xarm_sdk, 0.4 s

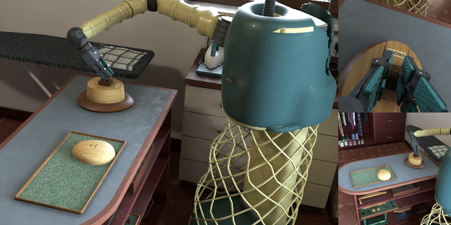R 547 -515 948, -48 43 -76, 68 74 -1, 17. Base. Camera 1285 1392 1917, -43 -75 -50, -88 47 5
arm.set_servo_cartesian([546.6, -515.5, 948.2, -179.1, -40.5, 136.7])
arm.set_gripper_position(131)
base.move(0.0, 0.0, 0.0)

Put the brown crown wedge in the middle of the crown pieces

arm.set_servo_cartesian([547.1, -514.7, 929.8, -179.1, -40.2, 136.6])
arm.set_gripper_position(2)
base.move(-0.1, 0.0, 0.0)
